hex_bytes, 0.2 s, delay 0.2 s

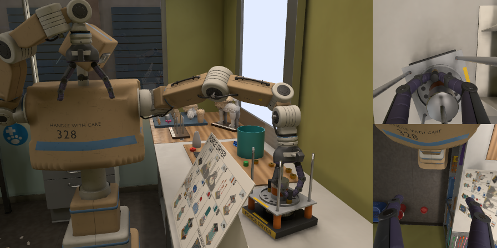R -301 152 933, 0 100 0, 99 0 17, 126, tips 0 -74 146, 0 74 147. L 309 458 884, 5 98 -19, -98 1 -18, 10, tips 0 13 144, 0 -13 146. Base. Camera 576, 0 26 97, 100 2 0

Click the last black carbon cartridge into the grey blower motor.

8017FA7FD80080080000080080080080080080080B8077DC800800800DA780080F8068007EF805800800800
